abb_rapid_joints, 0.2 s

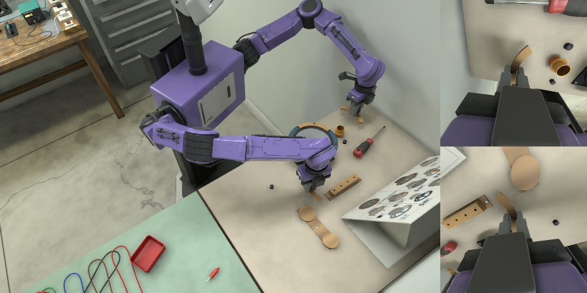R joints 121 9 52 73 -24 -87 106, 566 -44 52, 0 0 -100, -56 -83 0, 15. L joints 132 56 44 93 -39 -96 40, 527 354 51, 0 -1 -100, -26 -96 1, 15. Torso joints 609. Base. Camera 743 -567 1000, -45 39 -80, 75 65 -10
T_ROB_R: MoveAbsJ [121.2,8.8,52.1,72.7,-23.6,-86.8,106.4], vmax, fine, tool0;
T_ROB_R: g_MoveTo 15.3;
T_ROB_L: MoveAbsJ [131.9,56.1,43.8,93.2,-39.2,-95.6,39.6], vmax, fine, tool0;
T_ROB_L: g_MoveTo 15.4;
Set_torso [608.9];
Set_base [0.0,0.0,0.0];

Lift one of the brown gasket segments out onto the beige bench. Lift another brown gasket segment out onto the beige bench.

T_ROB_R: MoveAbsJ [118.2,8.8,51.4,74.4,-28.4,-82.2,104.9], vmax, fine, tool0;
T_ROB_R: g_MoveTo 12.0;
T_ROB_L: MoveAbsJ [128.4,57.1,43.0,94.1,-43.6,-90.4,40.2], vmax, fine, tool0;
T_ROB_L: g_MoveTo 12.0;
